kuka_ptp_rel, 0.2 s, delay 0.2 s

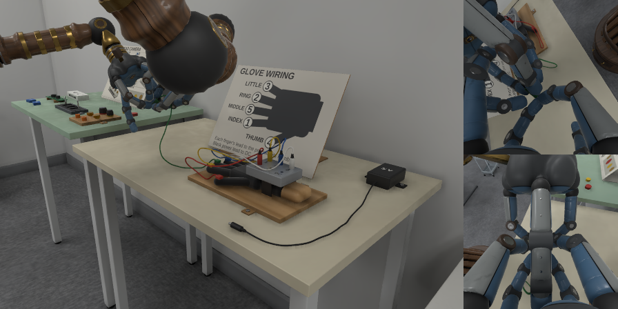R joints 12 39 -59 78 75 -73 73, 632 223 189, -19 73 -65, 80 -27 -54, 28, tips 0 -22 179, 25 0 179, 0 26 179, -25 0 179. L joints 80 40 -88 102 75 -78 31, 626 248 164, 17 -64 -75, -97 -26 0, 0, tips 0 7 163, 116 0 177, 0 -8 163, -116 0 177. Torso joints 503. Base. Camera 89 -667 373, 65 69 -33, 73 -69 0

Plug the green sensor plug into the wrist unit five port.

R: GRIP(13.5)
R: SET_thumb({thumb_x 0.0, thumb_y 3.1, thumb_z 0.1})
R: SET_index({index_x -2.8, index_y 0.0, index_z 0.1})
R: SET_middle({middle_x 0.0, middle_y -3.0, middle_z 0.1})
R: SET_ring({ring_x 2.9, ring_y 0.0, ring_z 0.1})
